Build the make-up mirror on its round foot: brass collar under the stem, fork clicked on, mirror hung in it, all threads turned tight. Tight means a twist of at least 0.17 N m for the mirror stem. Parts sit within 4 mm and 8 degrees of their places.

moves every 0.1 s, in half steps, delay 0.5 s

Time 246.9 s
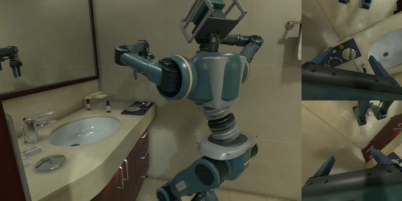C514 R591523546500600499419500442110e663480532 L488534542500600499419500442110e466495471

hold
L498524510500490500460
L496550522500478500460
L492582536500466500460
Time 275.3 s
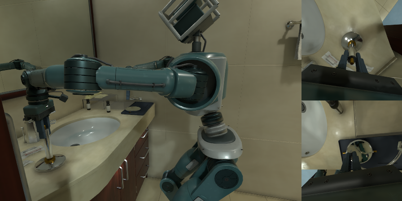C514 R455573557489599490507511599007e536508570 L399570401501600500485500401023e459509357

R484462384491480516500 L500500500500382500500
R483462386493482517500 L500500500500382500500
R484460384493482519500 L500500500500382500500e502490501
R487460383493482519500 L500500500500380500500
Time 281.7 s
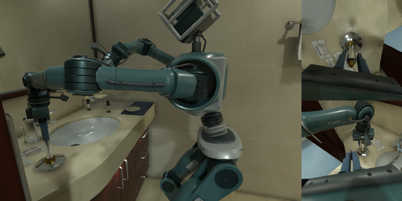C514 R437525413445561443429500570007e490483516 L400571401500600500561500421032e459508356

L499500502502382501500e501488503
L500500500500382500500
L500498500500380500500
L500500500502380501500
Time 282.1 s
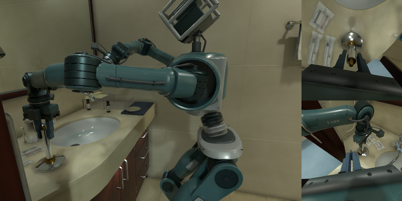C514 R437525413445561443429500570007e490483516 L400571401500600500600500498032e460506356

L500500500502382501500
L500500500501382498500
L500500500501382498500e501484509
L500500500500380500500
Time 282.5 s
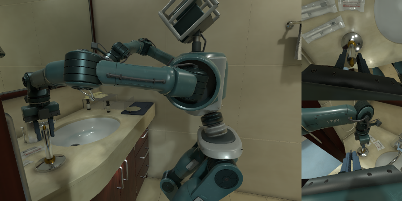C514 R437525413445561443429500570007e490482516 L400571401500600500564500577032e460505357

L500498500500380500500
L500500500500382500500
L500500500500382500500
L500500500502384501500
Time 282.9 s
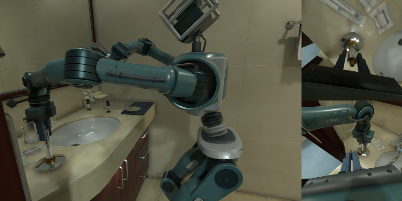C514 R437525413445561443429500570007e490482516 L400571401500600500481500598032e460503357

L500500500502392501500
L500500500500414500468
L500500500500484500500
L500500500500556500500
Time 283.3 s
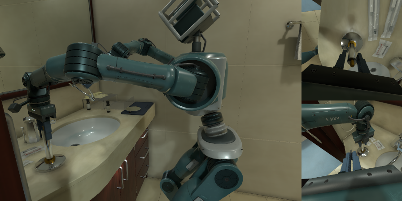C514 R437525413445561443429500570007e490483516 L400571401500600500411500546032e460501359

L502500501500598500500e499504497
L502500501498614499500
L502500501498618499500
L501500498500620500500
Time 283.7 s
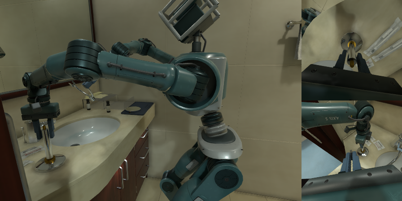C514 R437525413445561443429500570007e490483516 L400571401500600500405500470029e460499360

L503500499499618502500
L503500499499618502500
L500500500497620501500
L500502500498620499500
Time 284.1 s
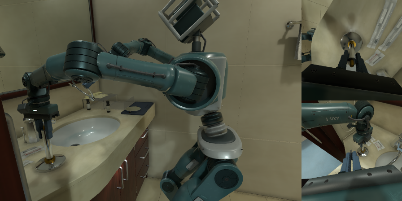C514 R437525413445561443429500570007e490482516 L400571401500600500405500530023e460500359

L501502498499618502500e499504497
L503500499499618502500
L501502498499618502500
L501502498500618500500
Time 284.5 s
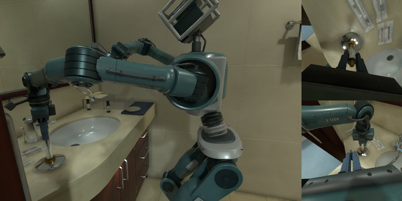C514 R437525413445561443429500570007e490482516 L400571401500600500463500593023e460503358

L501502498499618502500
L501502498499618502500
L501502498499620502500e498502499
L501502498500620500500
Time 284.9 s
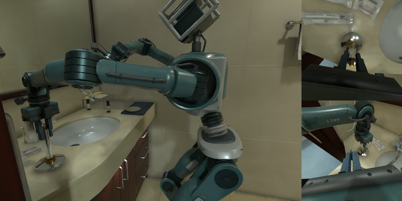C514 R437525413445561443429500570007e490483516 L400571401500600500550500587023e460504357

L501502498499620502500
L501502498499618502500
L501502498500618500500
L501502498500620500500
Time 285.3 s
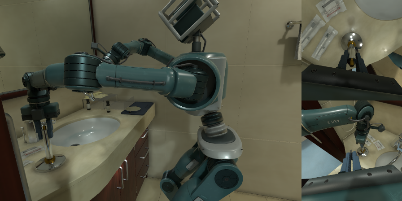C514 R437525413445561443429500570007e490483516 L400571401500600500599500516023e459507357

L501502498500618500500
L501502498500616500500e501502498
L501502498500608500500
L501502498500586500510
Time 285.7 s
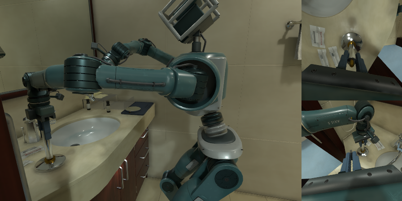C514 R437525413445561443429500570007e490483516 L400571401500600500574500433023e459508356

L501502498500516500509
L500500500502444501500
L499498502502402501500
L500498500500388500500e502490501
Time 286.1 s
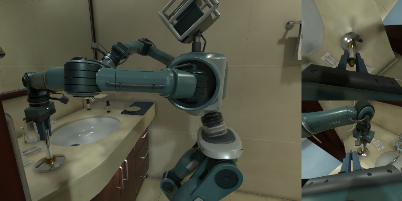C514 R437525413445561443429500570007e490483516 L400571401501600500484500401023e459509356

L500500500500384500500
L499500502500382500500
L500500500500380500500
L500500500500380500500
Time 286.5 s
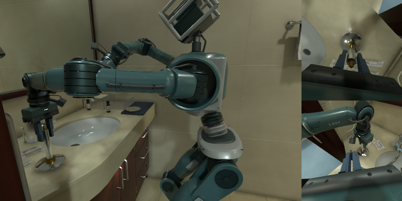C514 R437525413445561443429500570007e490483516 L400572401501600500480500402032e459510356

L500500500502382501500e503488499
L500498500502382501500
L500498500500382500500
L500502500500382500500
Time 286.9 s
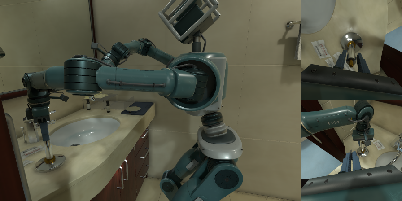C514 R437525413445561443429500570007e490483516 L400572401500600500561500421032e459508356

L499500502500380500500
L500498500502380501500e501486503
L500500500502382501500
L502500501500382500500
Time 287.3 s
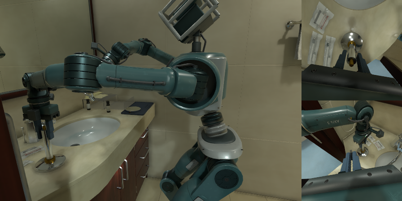C514 R437525413445561443429500570007e490482516 L400572401500600500600500498032e460506356

L502500501501382498500
L500500500500382500500
L498500499500380500500
L500500500502382501500
